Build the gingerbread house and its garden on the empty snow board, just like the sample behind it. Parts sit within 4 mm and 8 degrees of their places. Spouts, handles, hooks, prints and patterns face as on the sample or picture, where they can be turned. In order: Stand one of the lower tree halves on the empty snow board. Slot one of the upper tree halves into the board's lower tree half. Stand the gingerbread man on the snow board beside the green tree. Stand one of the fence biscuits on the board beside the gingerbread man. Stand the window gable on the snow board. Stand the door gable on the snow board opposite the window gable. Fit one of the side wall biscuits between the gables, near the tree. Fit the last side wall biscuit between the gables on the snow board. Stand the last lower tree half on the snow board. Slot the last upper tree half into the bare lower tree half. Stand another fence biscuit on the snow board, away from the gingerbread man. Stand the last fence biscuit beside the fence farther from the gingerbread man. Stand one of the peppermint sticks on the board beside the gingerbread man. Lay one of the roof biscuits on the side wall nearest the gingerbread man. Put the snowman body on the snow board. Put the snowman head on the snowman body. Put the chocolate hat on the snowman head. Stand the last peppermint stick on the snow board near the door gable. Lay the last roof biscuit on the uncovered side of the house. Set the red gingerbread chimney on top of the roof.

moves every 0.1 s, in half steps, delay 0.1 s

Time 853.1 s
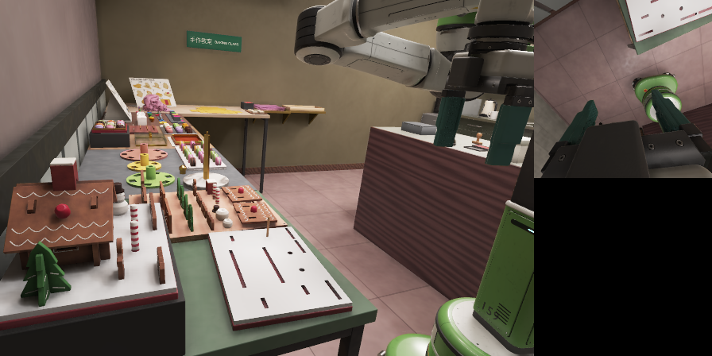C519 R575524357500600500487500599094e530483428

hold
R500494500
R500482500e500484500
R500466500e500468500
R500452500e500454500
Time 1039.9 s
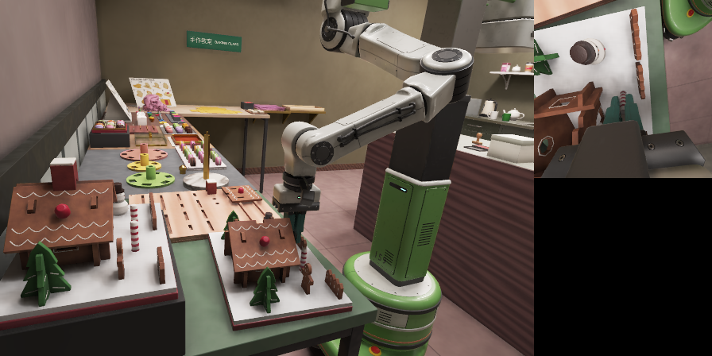C519 R525594415500600500596500528011e598497425

hold
hold
R500500500
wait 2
R500500500498500500515
hold
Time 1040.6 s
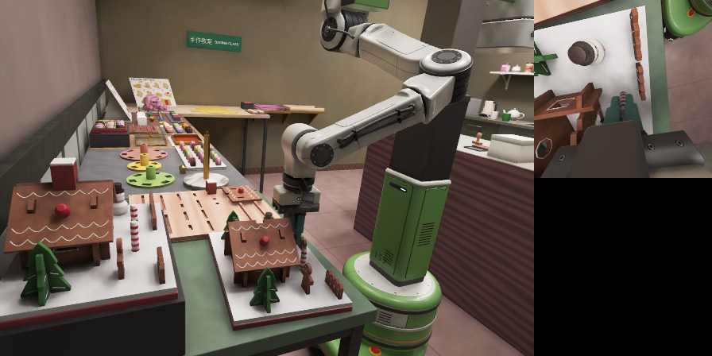C519 R525595415500600500596500528011e598498426

R500500500500500500500
hold
hold
hold
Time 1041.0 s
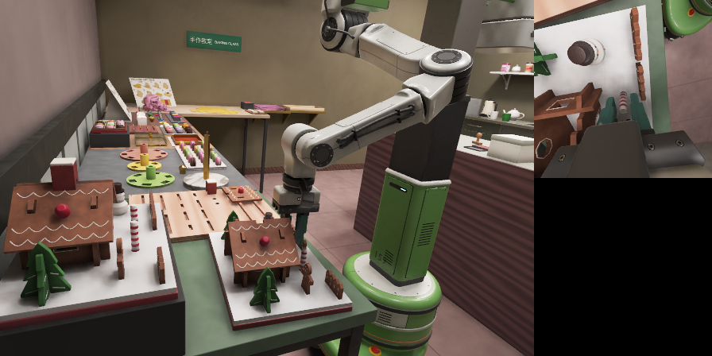C519 R525595415500600500596500528026e598498426

R500494500
R500474500
R499452504
R490438527
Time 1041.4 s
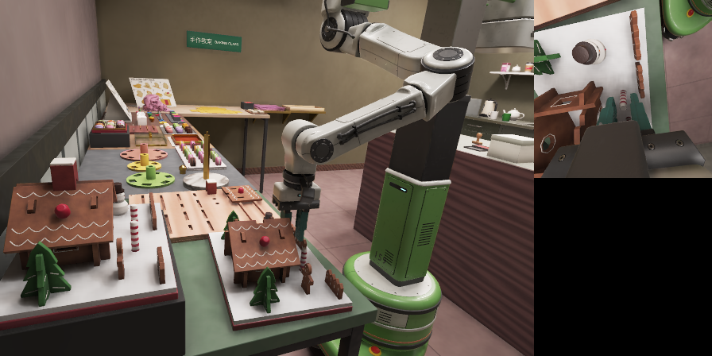C519 R525592415500600500596500528026e598497425

R480438554500498500506
R470460581e483484488
R464486599500498500500
R460502608501496498500
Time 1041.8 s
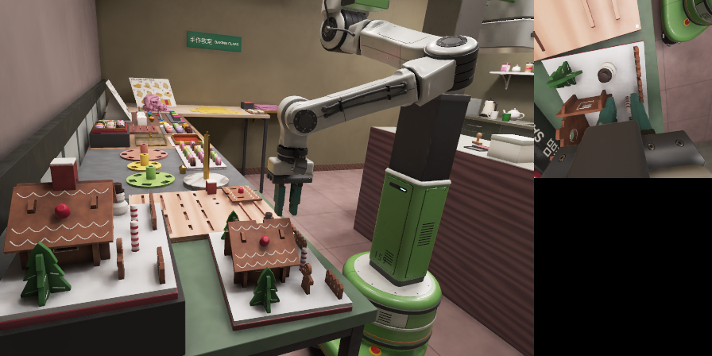C519 R519582431500600499596501529032e596492423

R460502608
R459502606500496500500
R459502606
R460502608500496500500
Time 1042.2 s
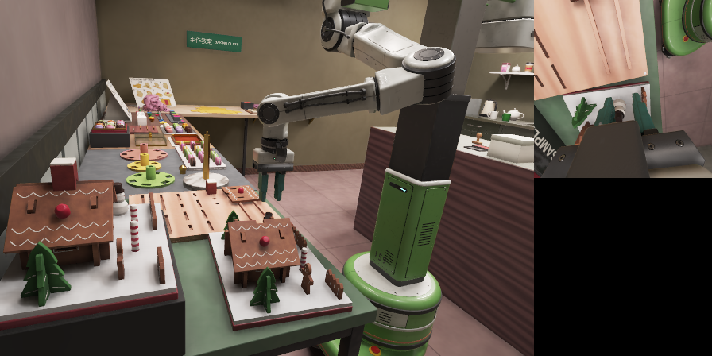C519 R511582453500600500595500531032e583501421

R460502608
R460502608500496500500
R459502606
R459502606502498500500
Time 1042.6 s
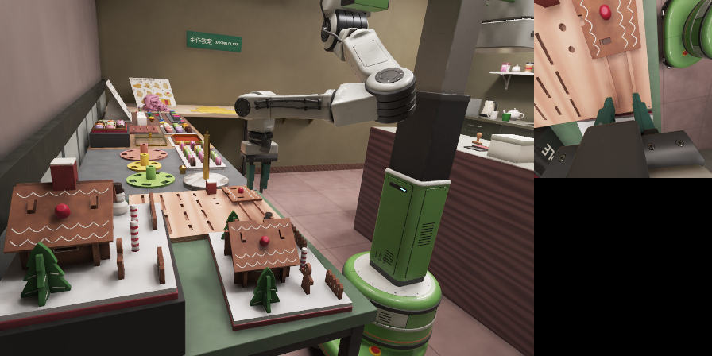C519 R503583473500600499594500534032e570509422

R461504606502496500500
R461506608
R464510601500498500500
R473524570
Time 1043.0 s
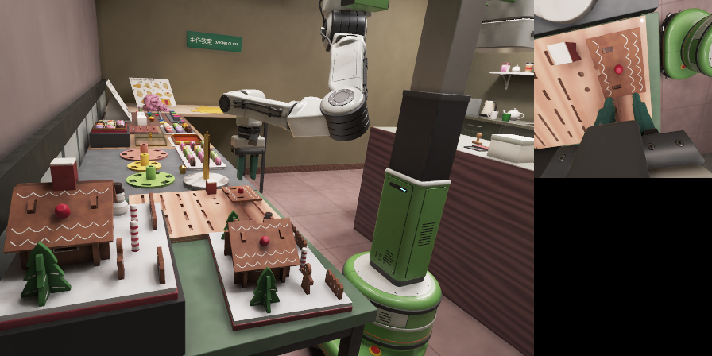C519 R495584495500600500593499535032e549521429

R486538536500498502500
R495530514
hold
R500500500500500500500
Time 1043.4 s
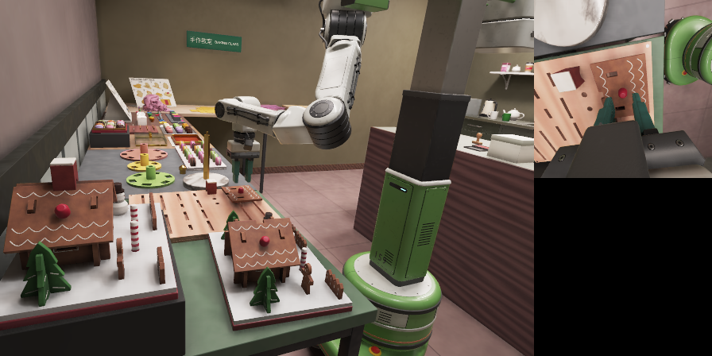C519 R492590502500600500593500537032e542528436

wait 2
R500516498
R500534498
R500542500
R500538500
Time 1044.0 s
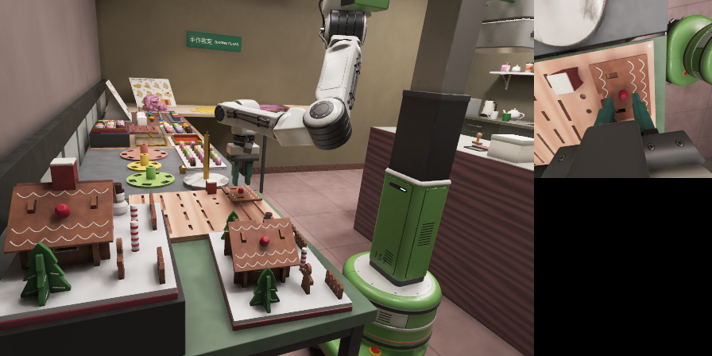C519 R492594502500600500593500537032e542529437

R500524500
hold
hold
R500500500500500500485
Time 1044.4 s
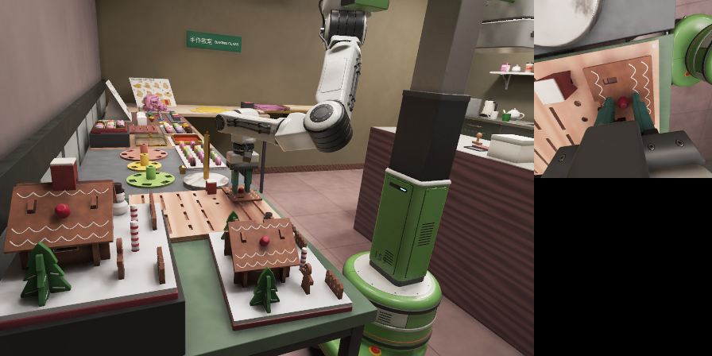C519 R492599502500600500593500537032e543530437

R500500500
hold
hold
hold
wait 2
